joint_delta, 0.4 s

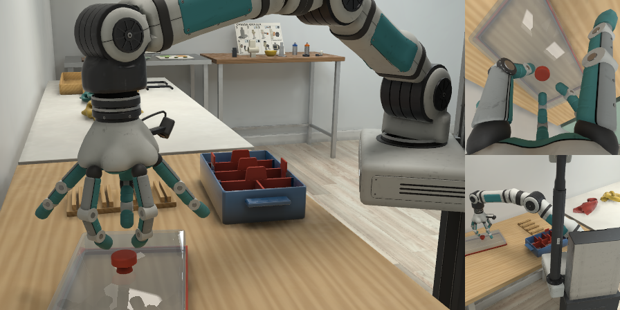R joints -54 51 52 0 77 -53, 477 567 982, -1 -1 -100, -29 96 -1, 52, tips 0 -34 147, 105 -34 136, 20 27 147, -20 28 147, -112 -36 130. Torso joints 632. Base. Camera 196 1197 1262, 20 -94 -26, -98 -21 0

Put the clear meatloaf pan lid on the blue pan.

R499507506501482501501t500499499i504498496m500501500r500500500l500500500 B500500500
